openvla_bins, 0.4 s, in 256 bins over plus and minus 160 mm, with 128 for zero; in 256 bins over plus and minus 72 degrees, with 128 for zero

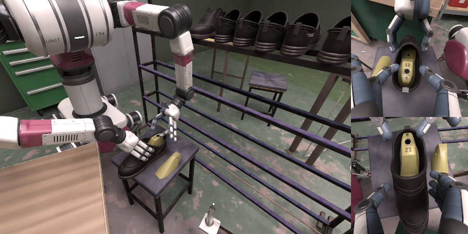R -157 143 772, 40 44 81, 70 42 -57, 87, tips 0 -53 145, 23 52 147, 0 51 147, -23 51 147. L -86 66 806, -57 81 -11, -70 -41 58, 43, tips 0 31 145, 23 -102 129, 0 -29 147, -23 -100 132. Camera 1120, -1 -81 -59

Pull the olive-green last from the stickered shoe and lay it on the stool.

128 128 128 128 128 128 157 128 131 128 128 125 128 128 124 128 128 125 128 128 128 128 128 128 128 86 128 128 128 128 128 128 128 128 128 128 128 128
